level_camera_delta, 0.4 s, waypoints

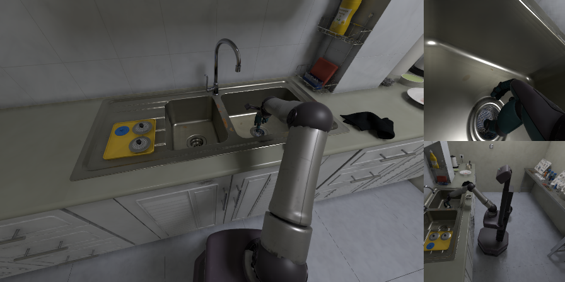R 273 651 698, -3 99 -13, 19 14 97, 52, tips 14 14 124, 25 79 125, 6 81 126, -10 40 66, -21 39 59. Base. Head 2 48. Camera 1334, 0 75 67, 100 0 0

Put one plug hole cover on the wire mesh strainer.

R511342461508515501522t501490500i499512500m501510500r500500500l500500500 B500500500
